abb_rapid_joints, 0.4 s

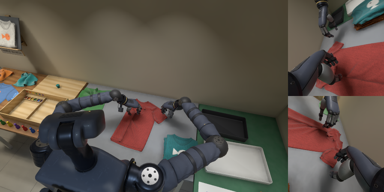R joints 85 51 -95 85 107 -49 -33, 596 -215 95, 0 0 -100, 51 86 -1, 42, tips 15 18 124, 21 76 126, 4 76 125, -13 76 122, -28 78 109. L joints 70 30 -76 95 72 -59 1, 550 10 91, 1 1 -100, -48 88 0, 37, tips 15 -21 124, 21 -73 125, 4 -73 125, -13 -74 122, -28 -75 109. Torso joints 638. Base. Camera -121 -270 1020, 66 20 -72, 27 -96 -2
T_ROB_R: MoveAbsJ [85.2,50.8,-94.5,85.1,107.1,-49.1,-33.3], vmax, fine, tool0;
T_ROB_R: g_MoveTo 42.5;
T_ROB_R: Set_thumb [14.5,18.3,124.3];
T_ROB_R: Set_index [21.0,75.5,125.5];
T_ROB_R: Set_middle [3.8,76.0,125.5];
T_ROB_R: Set_ring [-12.8,76.4,121.6];
T_ROB_R: Set_little [-27.6,77.9,109.0];
T_ROB_L: MoveAbsJ [70.3,29.8,-75.6,94.8,72.5,-58.6,0.5], vmax, fine, tool0;
T_ROB_L: g_MoveTo 37.3;
T_ROB_L: Set_thumb [14.8,-20.9,124.4];
T_ROB_L: Set_index [20.9,-73.3,125.2];
T_ROB_L: Set_middle [3.8,-73.1,125.2];
T_ROB_L: Set_ring [-12.6,-73.7,121.7];
T_ROB_L: Set_little [-27.9,-75.4,108.8];
Set_torso [637.8];
Set_base [0.0,0.0,0.0];

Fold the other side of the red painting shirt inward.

T_ROB_R: MoveAbsJ [83.9,48.6,-94.2,81.0,107.3,-48.4,-33.8], vmax, fine, tool0;
T_ROB_R: g_MoveTo 42.8;
T_ROB_R: Set_thumb [14.7,18.8,124.3];
T_ROB_R: Set_index [20.9,75.6,125.5];
T_ROB_R: Set_ring [-12.7,76.5,121.6];
T_ROB_R: Set_little [-27.7,78.1,109.0];
T_ROB_L: MoveAbsJ [68.6,31.9,-77.2,106.3,72.8,-59.2,-0.3], vmax, fine, tool0;
T_ROB_L: g_MoveTo 39.4;
T_ROB_L: Set_thumb [14.7,-19.0,124.4];
T_ROB_L: Set_index [20.9,-74.5,125.2];
T_ROB_L: Set_middle [3.8,-74.1,125.2];
T_ROB_L: Set_ring [-12.6,-74.9,121.7];
T_ROB_L: Set_little [-27.9,-77.2,108.8];
Set_torso [639.8];
Set_base [0.2,0.0,0.0];
